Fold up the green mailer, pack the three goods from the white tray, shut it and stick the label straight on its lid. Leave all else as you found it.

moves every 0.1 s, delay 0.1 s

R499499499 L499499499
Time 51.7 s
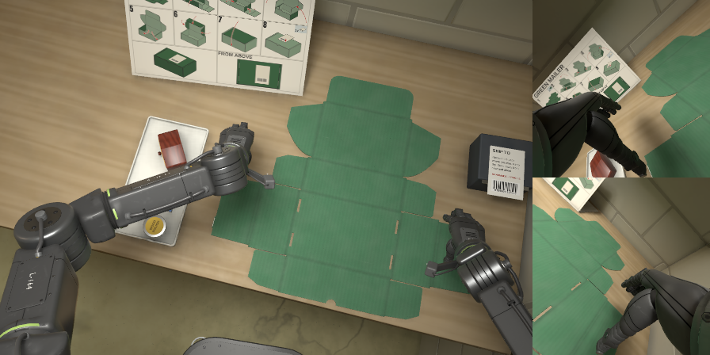C572 R589775311500600500515500599081t513490603i518589604m503590605r489590602l476588586e604702220 L487768353500600500485500401081t513510603i518411604m503411605r489410602l476412586e415714296

Re497506498
Re492514494
R498499499e487522490
Re482528489
Re479530489
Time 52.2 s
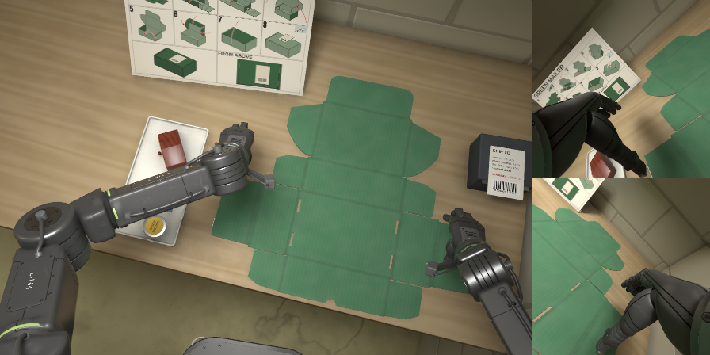C572 R589775311499600500515500599081t513490603i518589604m503590605r489590602l476588586e602705218 L487768353500600500485500401081t513510603i518411604m503411605r489410602l476412586e415714296

Re482525491
hold
hold
hold
hold
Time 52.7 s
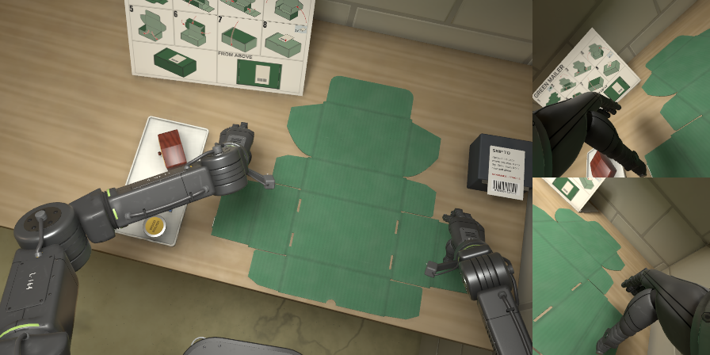C572 R589775311500600500515500599081t513490603i518589604m503590605r489590602l476588586e596714215 L487768353500600500485500401081t513510603i518411604m503411605r489410602l476412586e415714296

R481496496499497500500 L496500499500507500500
R462493494497494500500 L494501498499515500500
R447491491496492500500 L492501498499520501500
R442490491495492500500 L491501497499522501500
R443490491495491500500 L491501498499522501500
R446491492495492500500 L492501498498523501500
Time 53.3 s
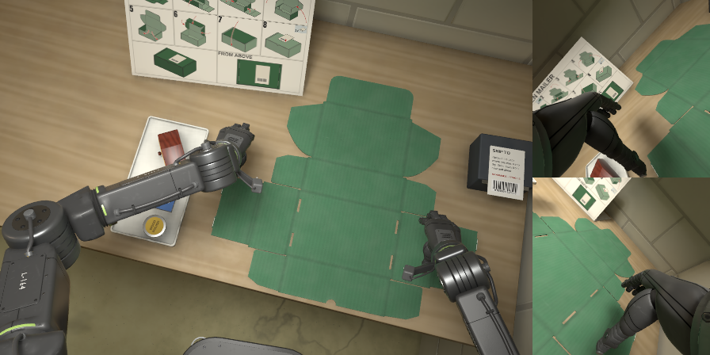C572 R575773308500600496508504600081t513490603i518589604m503590605r489590602l476588586e594716215 L485768352498600499466498406081t513510603i518411604m503411605r489410602l476412586e411712297

R462494494497494500500 L493501498498523501500
R480497496498497501500 L493501498498522501500
L493502497498522501500
L492502497499522501500e492485506
L492502497499522501500
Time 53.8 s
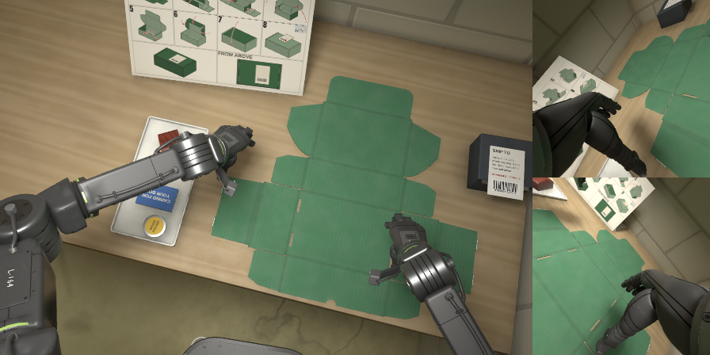C572 R560771306500600491500509600081t513490603i518589604m503590605r489590602l476588586e591720217 L482769352496600497437495423081t513510603i518411604m503411605r489410602l476412586e406707298

L492501498499522501500
L492501498498522501500
L492501498498523501500
L492501498498523501500
L493501498499521500500
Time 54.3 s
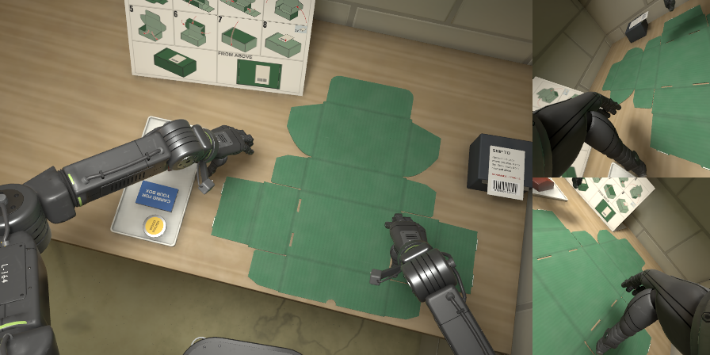C572 R560771306500600491500509600081t513490603i518589604m503590605r489590602l476588586e591720217 L479770351493600497415492448081t513510603i518411604m503411605r489410602l476412586e404702300

L496500498499515500500
R499499499
L499499499
hold
hold
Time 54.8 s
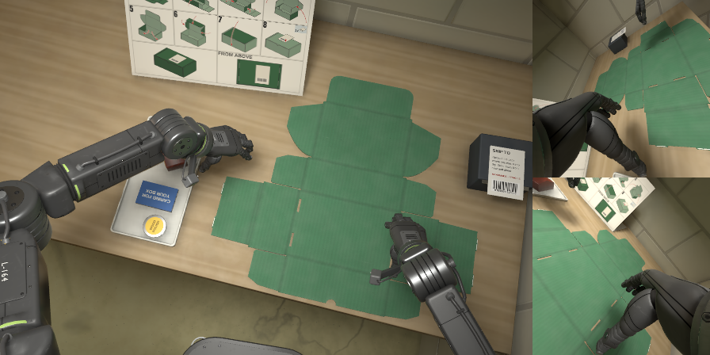C572 R560771306500600491500509600081t513490603i518589604m503590605r489590602l476588586e591720217 L477771351492600497406491466081t513510603i518411604m503411605r489410602l476412586e404701301

hold
hold
L499499498
R499499498
hold
L499499498
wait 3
B500500499
B498503489
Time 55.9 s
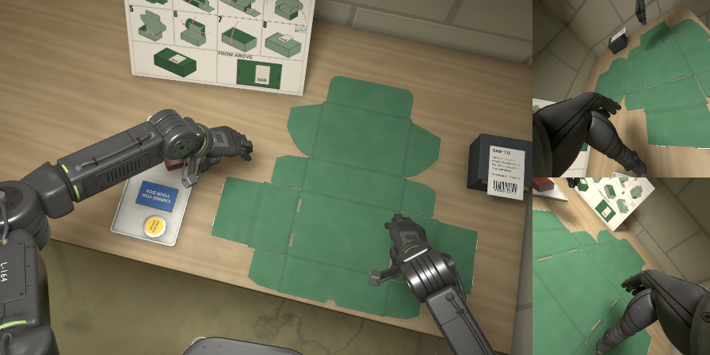C572 R560771306500600491500509600081t513490603i518589604m503590605r489590602l476588586e591720217 L477771350492600497406491466081t513510603i518411604m503411605r489410602l476412586e404701301

B496508472
B493513454
B492516443
B491517442
B493515449
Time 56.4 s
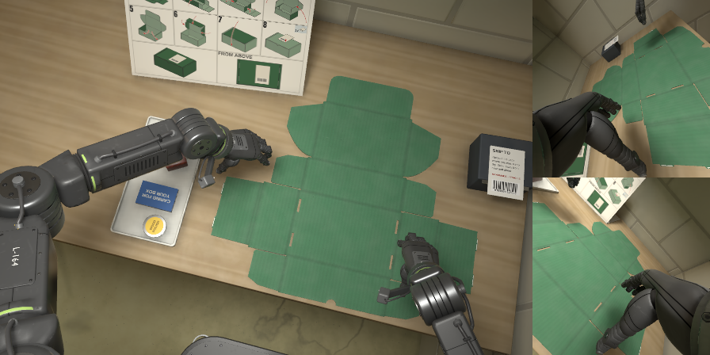C572 R566771294499600491511509599081t513490603i518589604m503590605r489590602l476588586e586720203 L488771348492600498403491477081t513510603i518411604m503411605r489410602l476412586e409701307

B495510464
B498504483
hold
hold
hold
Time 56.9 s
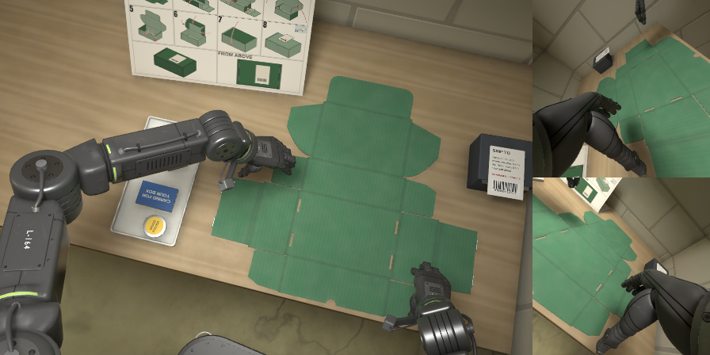C572 R569771283498600492522509597081t513490603i518589604m503590605r489590602l476588586e580720190 L498771345491600499401491487081t513510603i518411604m503411605r489410602l476412586e416701313

hold
hold
hold
hold
hold
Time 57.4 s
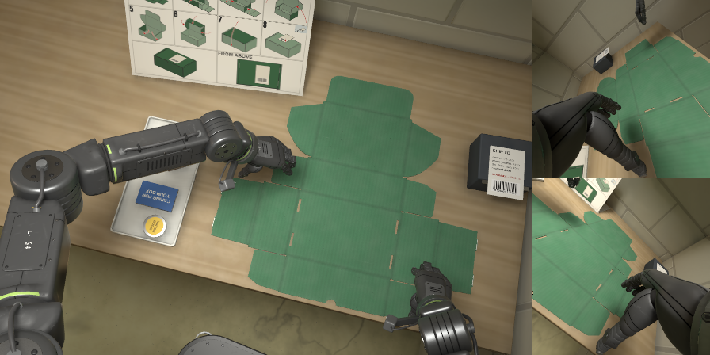C572 R569771283498600492522509597081t513490603i518589604m503590605r489590602l476588586e580720190 L498771345491600499401491487081t513510603i518411604m503411605r489410602l476412586e416701313

hold
hold
hold
R499500499 L499500499
R499504499e500505501 L499504499e501505500
R499512499e500513501 L499512499e501513500
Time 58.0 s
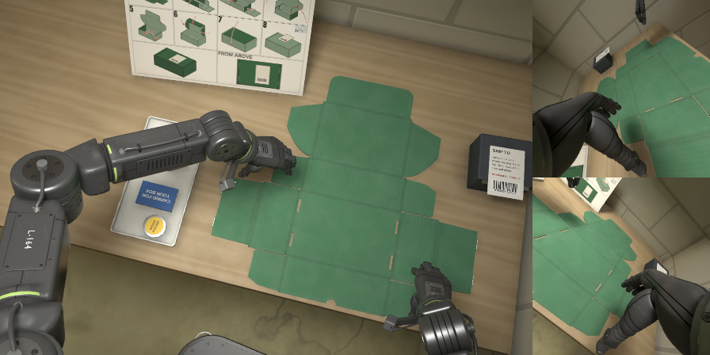C572 R569771283498600492522509597081t513490603i518589604m503590605r489590602l476588586e580720190 L498771345491600499401491487081t513510603i518411604m503411605r489410602l476412586e416701313

R499522499e499522501 L499522499e502522500
R499529500e498527501 L500529499e503528499
R499530500e498528501 L500530499e503528499
R500527500e499527501 L499527499e502527500
R500525499e500526501 L499525499e501526500
